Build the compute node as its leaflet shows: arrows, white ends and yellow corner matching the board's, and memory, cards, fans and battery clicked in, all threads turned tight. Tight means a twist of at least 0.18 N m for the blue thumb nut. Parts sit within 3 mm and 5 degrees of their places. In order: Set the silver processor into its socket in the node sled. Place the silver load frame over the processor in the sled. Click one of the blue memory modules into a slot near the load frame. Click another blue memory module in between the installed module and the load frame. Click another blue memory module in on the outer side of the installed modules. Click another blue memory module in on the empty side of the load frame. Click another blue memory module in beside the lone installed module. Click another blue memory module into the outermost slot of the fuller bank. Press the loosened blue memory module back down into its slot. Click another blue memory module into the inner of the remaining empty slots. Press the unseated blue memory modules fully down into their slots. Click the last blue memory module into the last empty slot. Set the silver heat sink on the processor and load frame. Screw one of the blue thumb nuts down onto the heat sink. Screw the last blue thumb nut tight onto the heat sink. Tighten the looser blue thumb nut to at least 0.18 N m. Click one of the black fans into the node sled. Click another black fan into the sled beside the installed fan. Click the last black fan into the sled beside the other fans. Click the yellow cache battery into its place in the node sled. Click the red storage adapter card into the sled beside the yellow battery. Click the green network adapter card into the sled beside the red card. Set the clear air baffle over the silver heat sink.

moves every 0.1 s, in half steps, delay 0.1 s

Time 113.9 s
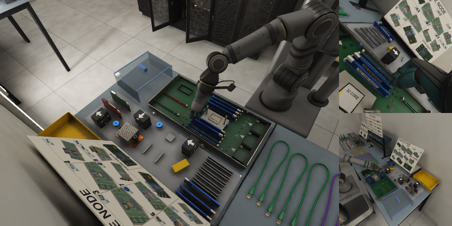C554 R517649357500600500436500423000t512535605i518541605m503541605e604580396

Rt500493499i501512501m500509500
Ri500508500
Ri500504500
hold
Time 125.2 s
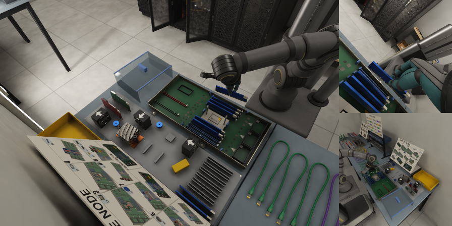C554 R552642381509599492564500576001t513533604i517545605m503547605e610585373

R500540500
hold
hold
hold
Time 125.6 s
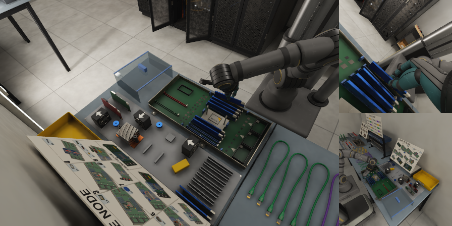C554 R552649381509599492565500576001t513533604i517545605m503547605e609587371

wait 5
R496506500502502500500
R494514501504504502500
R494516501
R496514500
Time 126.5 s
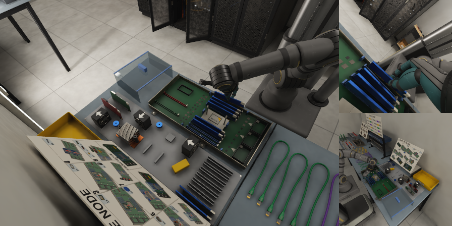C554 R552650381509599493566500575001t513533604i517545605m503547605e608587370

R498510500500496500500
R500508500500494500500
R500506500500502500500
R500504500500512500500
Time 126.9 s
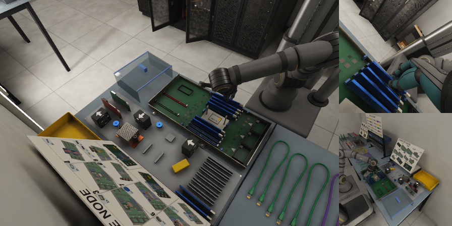C554 R551653381508599494565499576001t513533604i517545605m503547605e608588369

R498504500500510500500
R498504500500500500500
R500504500500494500500
R498504500
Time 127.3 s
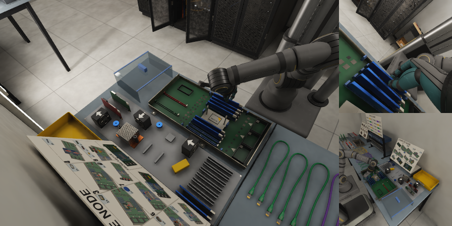C554 R551653381508599493568499573001t513533604i517545605m503547605e607588368

R496504502
R496504502
R496506502500500502500
R498506500502500504500
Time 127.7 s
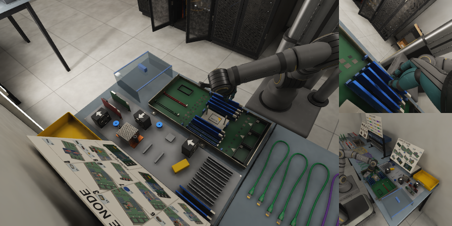C554 R551654381508599494566499575001t512533604i517545605m503547605e607588368

R498506500t503507498i500495499m500497499
hold
hold
hold
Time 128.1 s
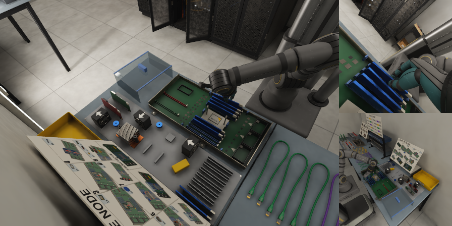C554 R551654381506600495566500575001t512533604i518546606m503546605e608588368

hold
hold
hold
hold
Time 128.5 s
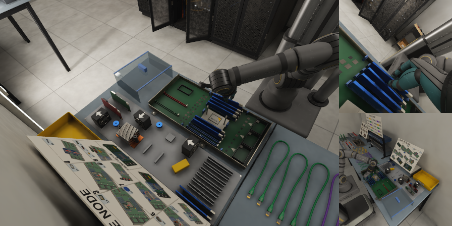C554 R551654381506600495566500575000t512533604i518545606m503546605e608588368

hold
Rt501504499i500497499m500499500
R500504502t500501500i500499500m500499500
R500502502t500499500i500501500m500501500
R500500504t500499500i500502500m500502500
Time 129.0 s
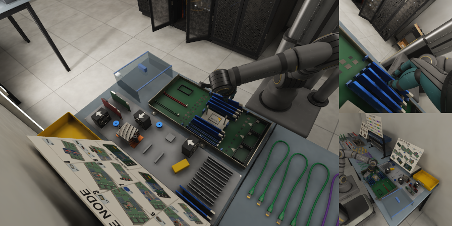C554 R551654381506600495566500575002t512532605i518546606m503547605e608588368

R500492502t500498500i500503500m500503500
R500484502t500498500
R500478500i500503500
R498476498502498502500
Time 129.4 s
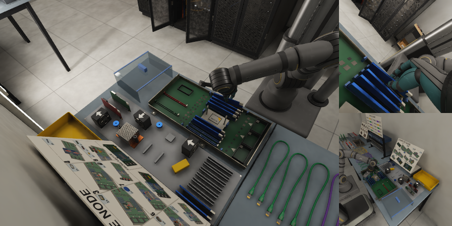C554 R551653382506600495566500575007t512530605i518549606m503549605e608588369

R496478496507496507500
R493480495510494513500
R494488497509494511500
hold
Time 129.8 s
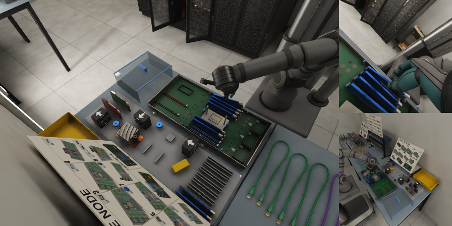C554 R550649381501600499564500576008t512529605i518550606m503550605e610587370

hold
hold
R511500491t501504500i500495500m500498501
R524500479t501506500i500493500m500495501
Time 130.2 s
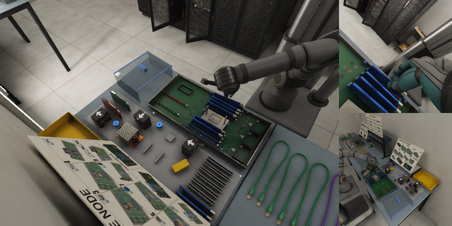C554 R550649381500600500564500577008t512529605i518550606m503550605e611587370

R537500468t500506500i500493499m500495500
R542500465t500505500i500494499m500494499
R540502465t500505498i500495498m500497498
R535504470t501510496i499492497m500496498
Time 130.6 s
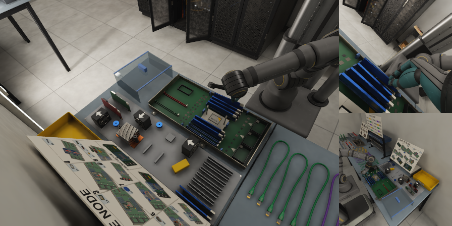C554 R556649376500600500563500577000t512535605i518544606m503544605e616586371

R520510482t501510496
R509512493t501504499i499496499m500499500
R502512500
R500510502
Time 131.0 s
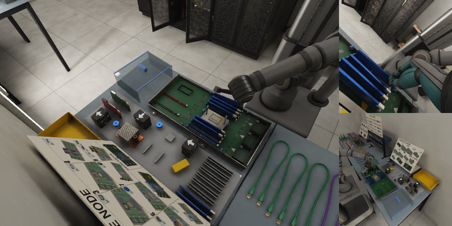C554 R560650373500600500564500577000t512536604i518543606m503542604e619586371

R500514504
R500520504i500497499
R500526502
R500530502t501504498
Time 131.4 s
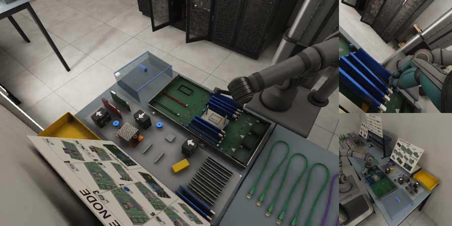C554 R561653373500600500564500577000t512535605i518542606m503541604e619586371

R498526500
R496518500
R496504498
R496492498
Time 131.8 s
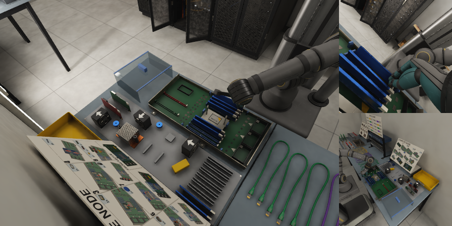C554 R561654373501600500564499577000t512534604i518542605m503539602e618586370

R496478500
R498470500i500498499
R500476500500500502500
hold
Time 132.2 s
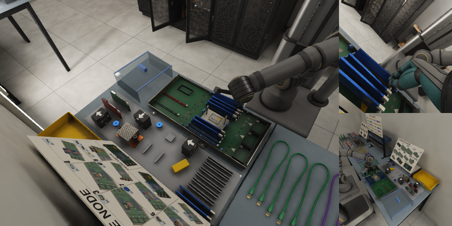C554 R561651373500600500564500577000t512535604i518541605m503541604e619586371

hold
hold
R495508494t501504499
R493514491
R493518491
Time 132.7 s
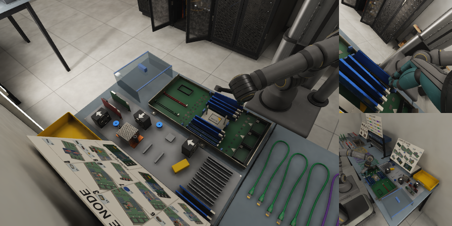C554 R561650373500600500564500577000t512534604i518540605m503541604e619585372

R496516496i500501500
R500512502t500504498
R503510506
R505512507
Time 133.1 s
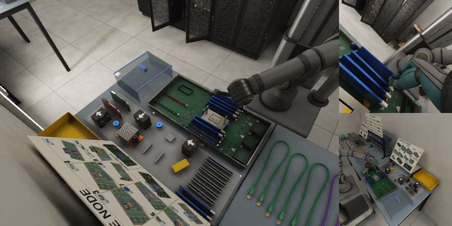C554 R560653372500600500564500577000t512534604i518540605m503541604e618586370

R503514506
R502516504
R500518502i501501500
hold
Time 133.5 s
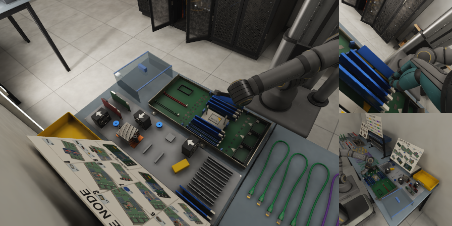C554 R561655373500600500564500577000t511534604i518540605m503541604e619586370

R498504500
R498490498
R498476498
R498464498
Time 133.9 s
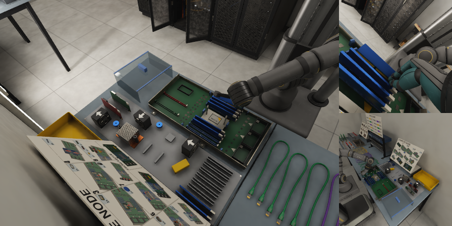C554 R561656373500600500564500577000t511534604i519540605m503542604e619587370

R500460500
R500470500
hold
hold
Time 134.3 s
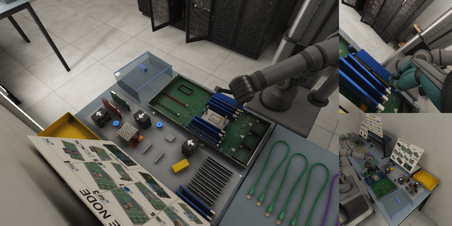C554 R561650373500600500564500577000t511534604i519540605m503542604e620585372

hold
R499488506494500503500
R498478514487500510500t501500500i501504501m500503501
R495482531472498519500t500494500i500510501m500508501e545486537
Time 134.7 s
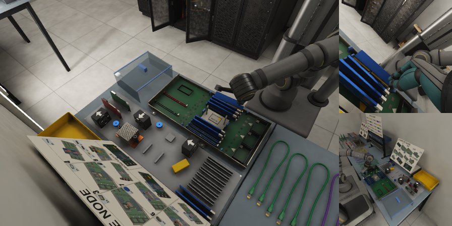C554 R561649373499600499564502577000t511534604i519540605m503542604e620585372

R495494545459498529500t500490501i501515502m500510501e572502514
R494500555446498538500t500491500i500514501m500508500
R493502561439498543500i500506499
R491510561439496545500t501498500i499501499e569530484
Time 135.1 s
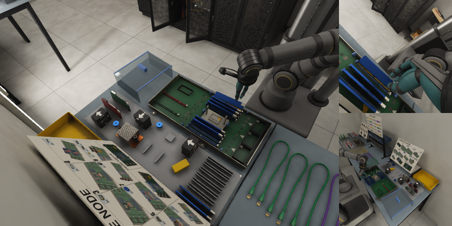C554 R560647380481594473560533573015t511526604i519554607m503551605e630585376

R491520559442498543500i499499499e541528473
R493530541459498531500t501501501e514522468
R495536523e495514470
R497530508494500505500i499499500e490508479
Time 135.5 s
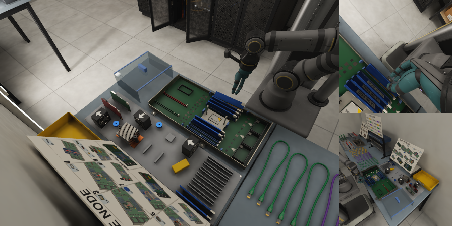C554 R558651389462574445547567557016t512525604i518554605m503552605e639589373

hold
Ri500499500
hold
hold
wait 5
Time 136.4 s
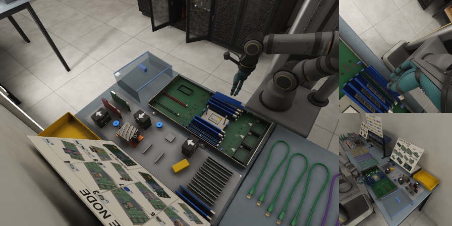C554 R558653389461573444546568557014t512526605i518553605m503552605e638590370

R495506494
R491512489e491502491
R488516487e488504487
R488514487e488504485
R490512487e491502491
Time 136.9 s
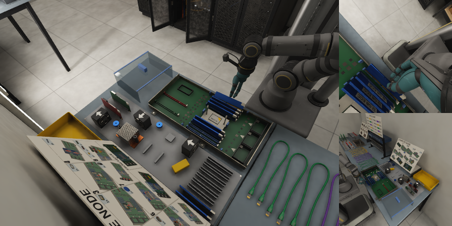C554 R557655388461573444546568557014t512526605i518553605m503552605e637590369

R491510489500498500500
R493506493
hold
R498500498
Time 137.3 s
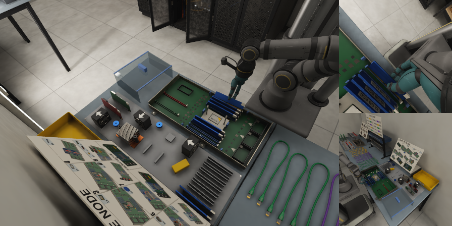C554 R555657386461573444546568557014t512526605i518553605m503552605e636590368

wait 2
Rt500506500i500495500m500496500
hold
Rt500506500i500494500m500495500
Rt500506500i500494500m500495500
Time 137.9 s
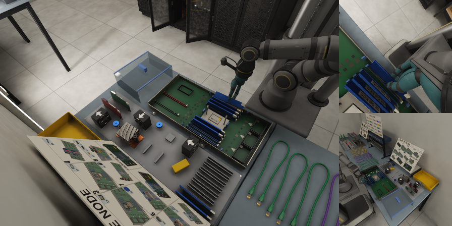C554 R555657386461573444546568557008t512529605i518549606m503550605e636590368

Rt500506500i500494500m500495500
Rt500501499i500499499m500497500
Rt501506498i499496498m501499499
Rt501510496i499494497
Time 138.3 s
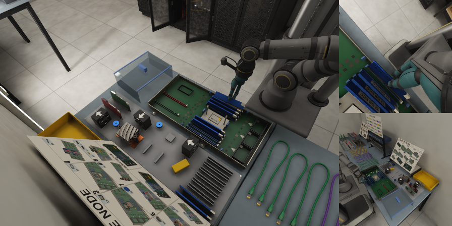C554 R555657386461573444546568557002t512532606i518546606m503546606e636590368

Ri499495498
Rt501509497i500494498m500498499
Rm500497499
hold
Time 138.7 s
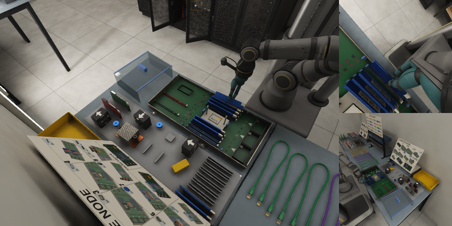C554 R555657386461573444546568557001t513533605i518546606m504547605e636590368

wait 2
R500498502
R502492504
R503484506502500498500
R505478507506500495500
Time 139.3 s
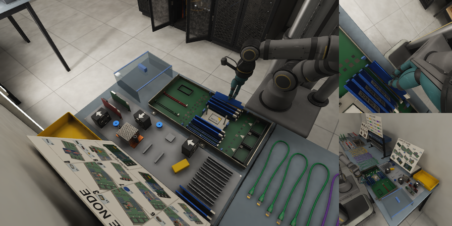C554 R555657386461573444546568557001t513533605i519546606m504547605e636590368

R500478502513500488500
R493478493524500479500
R488480487533500470500
R486480483537500468500
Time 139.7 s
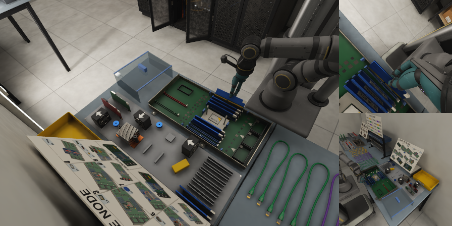C554 R556653386466579449550561562001t513533605i519546606m504547605e634591367

R486484483536500466500e446488502
R486486481536498466500e440490503
R484490482536498466500
R482494480536498466500
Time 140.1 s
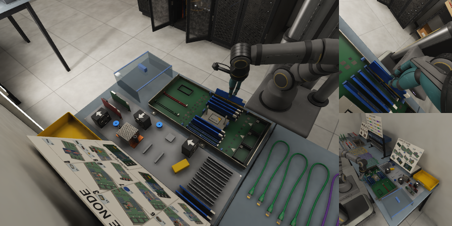C554 R554651384485594469560534573001t513533605i519546606m504547605e625589367

R482496480537500468500
R483498478535500468500
R488500483527500475500
R493502491514500484500
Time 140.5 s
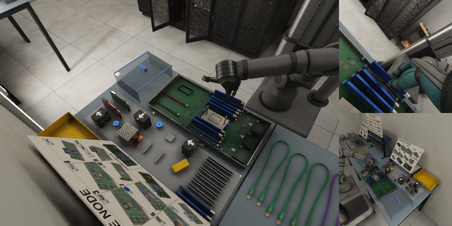C554 R552650381505599491563504577001t513533605i519546606m504547605e613592362

hold
hold
hold
hold
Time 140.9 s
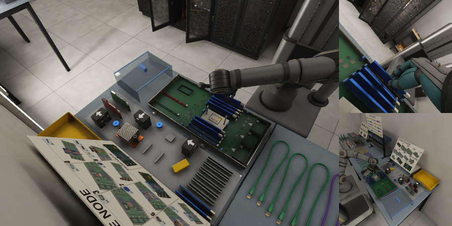C554 R552650380512599497563495577001t513533605i519546606m504547605e609594359

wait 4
R498504500503502494500
R498512500507502489500
R496516500
R498516502
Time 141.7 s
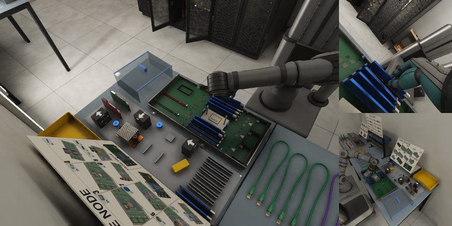C554 R551651380516599500564490577001t513533605i519546606m504547605e607595359

R498510502502496500500
R500506500500494500500
R500504500500502500500
R500504500500512500500t501508498m500496498
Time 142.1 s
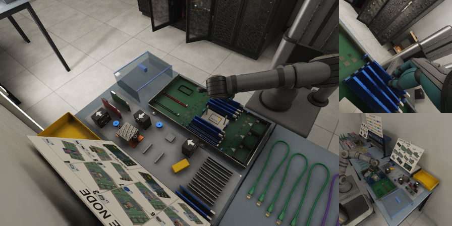C554 R551653381516599501562489578001t513533605i519546606m504547605e607596357

R498504502500510500500
R498504500500500500500
R498504500
R498504500
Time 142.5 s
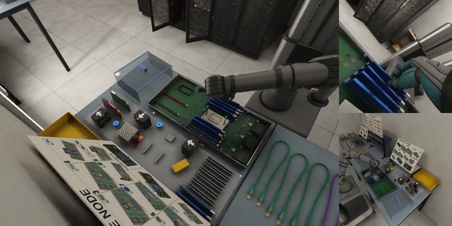C554 R551654381516599500565489575001t513533605i519545606m504546605e606597357

R496502502
R496502504
R498502502502500500500
R498504502502500502500
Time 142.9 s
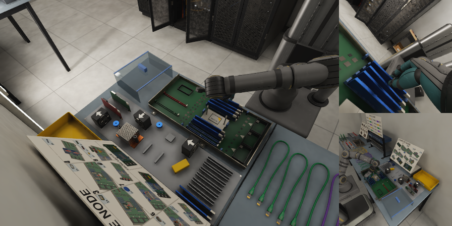C554 R551654381516599500564489576001t513533605i519545606m504546605e606597357

R498504500
hold
hold
hold
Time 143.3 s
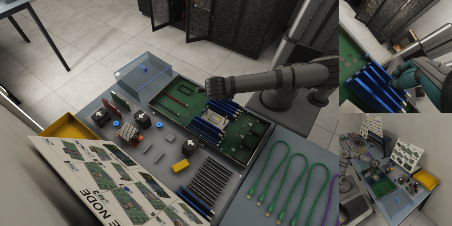C554 R551654381516599501564489576000t512533605i518545606m504546605e606597357

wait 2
Rt503509497i499495498m500497499
hold
Rt501505498i499497499m500499499
R500502502t500501500i500499500m500499500
Rt500499500i501501500m500501500
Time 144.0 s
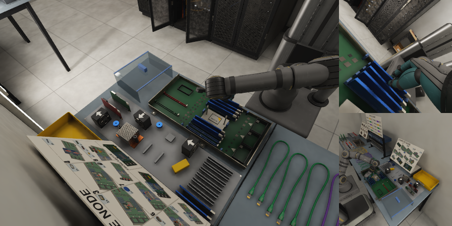C554 R551654381516599501564489576001t512533605i518546606m503546605e606597357

Rt500498500i501501500m500502500
Rt500498500i500502500
Rt500497500i500503500m500503500
Rt500495500i500504500
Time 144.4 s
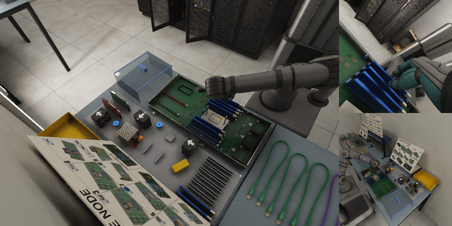C554 R551655381516599501564489576004t512531605i519547606m503548605e606597357

Rt500495500m500501500
Rt500495500
Rt501496501
hold
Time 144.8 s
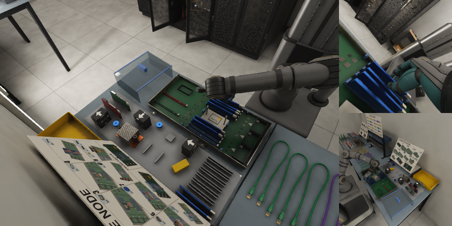C554 R551655381516599501564489576010t512527605i519551606m503550605e606597357

R500498502t501497501
R500494502
R500486502
R498480500500498504500t500500499
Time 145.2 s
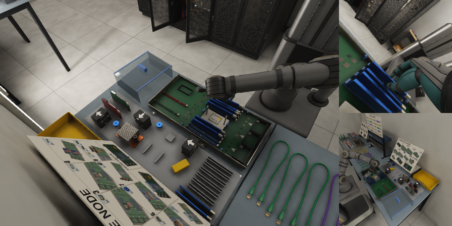C554 R551654382516599501564489576013t513525605i519551606m503550605e606597357

R498476498501498508500t500502499
R498478498500498516500t500503499i499499499
R496482496499498522500t500503500
R496488496497498525500i499500500
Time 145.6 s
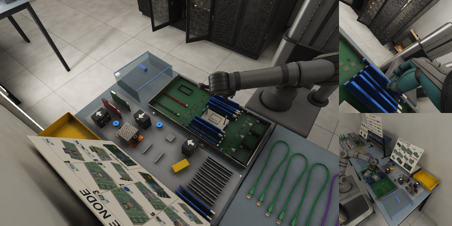C554 R551650381509600501564493577011t513527605i518550605m503550605e609595358

hold
R498496500
hold
hold
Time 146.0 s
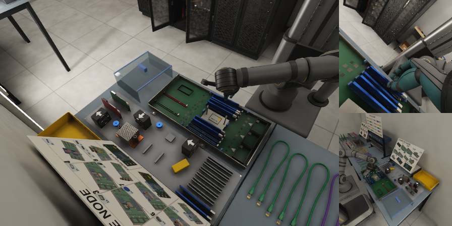C554 R550649381500600500564500577009t513528605i518551606m503550605e613594359

hold
R511500491t500506500i500494500m500495500
R524498479502498500500
R537498470t500506500i500493500m500495500
R541498467t500504499m500497500
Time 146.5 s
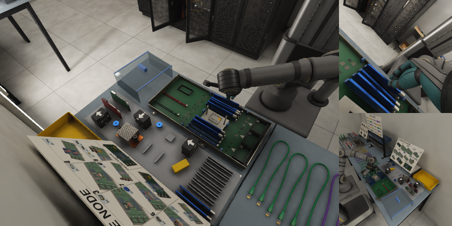C554 R553649379500600501563499577001t513533605i518546606m503546605e615594359

R539500469t500506498i500495498m500498499
R533504474t501511496i499492497m500496499
R522508483m500497499
R511512491t501504499i500497499m500499500
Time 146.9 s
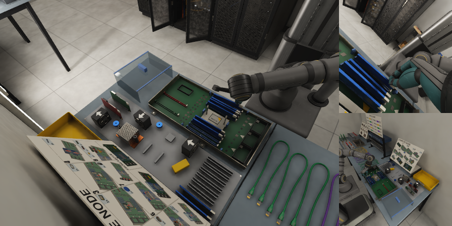C554 R559649374500600501563499578000t512537604i518543606m503543605e622594359

R502512498t501503499
R500512502
R500514504m500502501
R500518504t501507498i499495498m500502501
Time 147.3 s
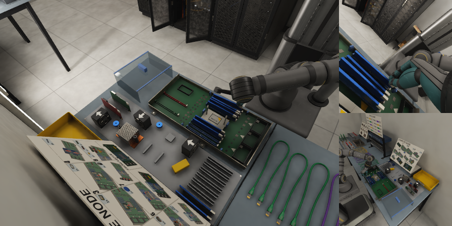C554 R561651373500600501563499578000t513536604i518543606m504540603e623594359

R498526502
R498530502
R498532502
R496528502
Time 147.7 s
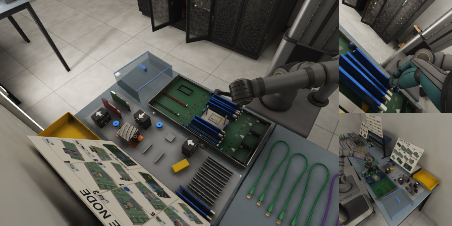C554 R561653373500600501563499578000t512537604i518543606m504541603e623595358

R496528502
R496526500
R496514500
R496502500
